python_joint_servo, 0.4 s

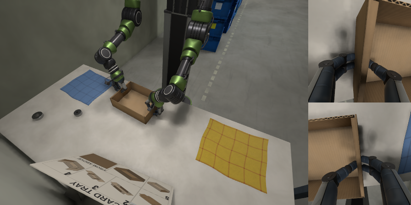R joints -10 13 68 40 -78 92, 530 -76 65, 0 -1 -100, 1 -100 1, 4, tips 0 -11 143, 12 10 145, -12 10 145. L joints 8 16 53 52 -83 68, 529 169 25, 1 -21 -98, 0 -98 21, 20, tips 0 20 144, 12 -17 144, -12 -17 144. Torso joints 792. Base. Camera 947 469 693, -54 -37 -76, -55 83 -2
right.servo_j([-0.167, 0.232, 1.190, 0.702, -1.354, 1.598])
right.gripper.move(0.004)
right.move_thumb(0.000, -0.011, 0.143)
right.move_index(0.012, 0.010, 0.145)
right.move_middle(-0.012, 0.010, 0.145)
left.servo_j([0.144, 0.286, 0.925, 0.907, -1.452, 1.190])
left.gripper.move(0.020)
left.move_thumb(0.000, 0.020, 0.144)
left.move_index(0.012, -0.017, 0.144)
left.move_middle(-0.012, -0.017, 0.144)
torso.move(0.792)
base.move(0.000, 0.000, 0.000)

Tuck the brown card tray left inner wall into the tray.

right.servo_j([-0.168, 0.233, 1.183, 0.704, -1.351, 1.596])
right.gripper.move(0.000)
right.move_thumb(0.000, 0.008, 0.134)
right.move_index(0.012, -0.007, 0.137)
right.move_middle(-0.012, -0.006, 0.137)
left.servo_j([0.102, 0.269, 0.966, 0.830, -1.407, 1.246])
left.gripper.move(0.002)
left.move_thumb(0.000, -0.002, 0.135)
left.move_index(0.012, -0.003, 0.140)
left.move_middle(-0.012, -0.003, 0.140)
